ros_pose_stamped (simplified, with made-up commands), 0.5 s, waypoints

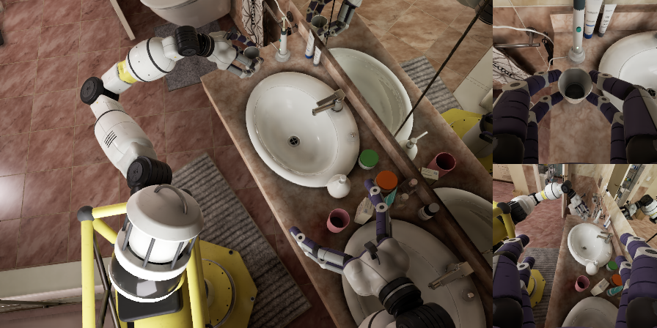R 578 54 1198, -25 87 -44, 93 34 14, 202, tips 29 -117 235, 29 116 235, -29 116 235, -29 -116 235. L 475 863 859, 70 16 -70, 23 -97 0, 58, tips 29 42 235, 29 -41 235, -29 -41 235, -29 41 235. Camera 367 -153 2204, 0 37 -93, 98 -18 -7
right_pose: {position: {x: 0.5784, y: 0.0536, z: 1.1975}, orientation: {x: -0.455, y: -0.715, z: -0.353, w: 0.397}}
right_gripper: {position: 0.2017}
right_thumb: {thumb_x: 0.0295, thumb_y: -0.1166, thumb_z: 0.2347}
right_index: {index_x: 0.0295, index_y: 0.1163, index_z: 0.2347}
right_middle: {middle_x: -0.0295, middle_y: 0.1163, middle_z: 0.2347}
right_ring: {ring_x: -0.0295, ring_y: -0.1164, ring_z: 0.2347}
left_pose: {position: {x: 0.4755, y: 0.8634, z: 0.8593}, orientation: {x: -0.915, y: -0.105, z: -0.386, w: 0.044}}
left_gripper: {position: 0.0576}
left_thumb: {thumb_x: 0.0295, thumb_y: 0.0420, thumb_z: 0.2349}
left_index: {index_x: 0.0295, index_y: -0.0412, index_z: 0.2351}
left_middle: {middle_x: -0.0295, middle_y: -0.0409, middle_z: 0.2350}
left_ring: {ring_x: -0.0295, ring_y: 0.0411, ring_z: 0.2350}

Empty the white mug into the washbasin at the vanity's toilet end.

left_pose: {position: {x: 0.4755, y: 0.8623, z: 0.8711}, orientation: {x: -0.916, y: -0.105, z: -0.386, w: 0.044}}
left_gripper: {position: 0.0378}
left_thumb: {thumb_x: 0.0295, thumb_y: 0.0292, thumb_z: 0.2315}
left_index: {index_x: 0.0295, index_y: -0.0223, index_z: 0.2298}
left_middle: {middle_x: -0.0295, middle_y: -0.0220, middle_z: 0.2297}
left_ring: {ring_x: -0.0295, ring_y: 0.0223, ring_z: 0.2296}
